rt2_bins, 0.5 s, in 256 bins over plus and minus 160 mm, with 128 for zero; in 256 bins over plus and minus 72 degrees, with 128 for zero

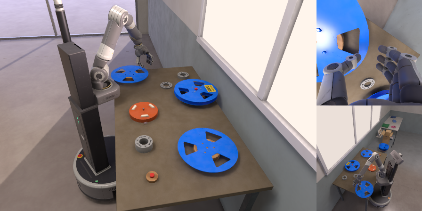R 553 147 111, 31 -3 -95, 95 -8 31, 45, tips 0 -35 175, 30 33 178, 0 33 178, -30 33 178. Base. Camera -477 -1289 937, 51 62 -59, 78 -63 1

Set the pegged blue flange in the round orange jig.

0 131 143 113 128 127 121 172 128 128 128 128 128 128 128 128 128 128 128 128 128 128 128
